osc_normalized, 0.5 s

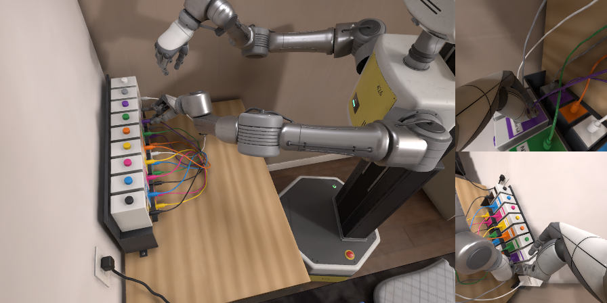R 740 -71 386, 18 -19 -97, 71 71 0, 12, tips 15 31 134, 16 71 136, 7 47 80, -11 43 71. L 834 -65 154, 79 30 -54, -26 95 14, 0, tips 17 -40 135, 18 -58 136, 7 -48 68, -11 -46 60. Base. Camera 568 690 966, -2 -61 -79, -100 -3 4

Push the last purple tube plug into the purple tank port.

[-0.002, 0.000, 0.001, 0.000, 0.000, 0.000, 0.77, 0.000, 0.000, 0.000, 0.000, 0.000, 0.000, 0.000, 0.000, 0.000, 0.000, 0.000, 0.000, -0.017, -0.008, 0.020, 0.000, 0.000, 0.000, 0.64, -0.020, 0.172, 0.024, -0.018, -0.190, 0.030, 0.000, 0.002, 0.060, 0.000, 0.013, 0.059, -0.002, 0.000, -0.001]
